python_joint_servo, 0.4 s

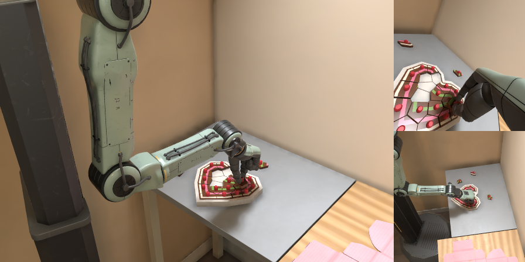R joints -11 -14 106 12 -58 -22, 456 128 881, 0 -1 -100, 88 48 0, 1, tips 20 42 148, 22 69 150, 8 54 76, -13 52 68. Torso joints 823. Camera -115 -803 1719, 35 78 -52, 90 -43 -4
arm.servo_j([-0.188, -0.240, 1.857, 0.216, -1.004, -0.378])
arm.gripper.move(0.001)
arm.move_thumb(0.020, 0.042, 0.148)
arm.move_index(0.022, 0.069, 0.150)
arm.move_middle(0.008, 0.054, 0.076)
arm.move_ring(-0.013, 0.052, 0.068)
torso.move(0.823)

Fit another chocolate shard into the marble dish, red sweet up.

arm.servo_j([-0.177, -0.188, 1.810, 0.479, -1.174, -0.873])
arm.gripper.move(0.000)
arm.move_thumb(0.021, 0.051, 0.145)
arm.move_index(0.023, 0.060, 0.147)
arm.move_middle(0.008, 0.054, 0.077)
